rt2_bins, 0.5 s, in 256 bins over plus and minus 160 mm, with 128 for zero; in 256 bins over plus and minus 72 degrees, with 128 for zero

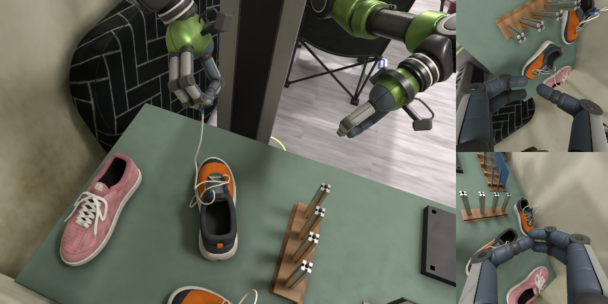R 468 -24 392, 71 41 -58, 71 -43 56, 0, tips 0 -5 129, 12 3 130, -12 6 131. L 396 225 313, 22 -44 -87, 72 -53 45, 12, tips 0 15 130, 12 -14 131, -12 -14 131. Base. Camera 810 71 790, -55 -8 -83, -22 98 4

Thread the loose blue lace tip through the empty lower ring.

0 71 154 66 97 124 177 255 128 128 128 128 128 128 128 128 128 128 128 128 128 128 128 230 128 128 128 128 128 128 128 128 128 128 128 128
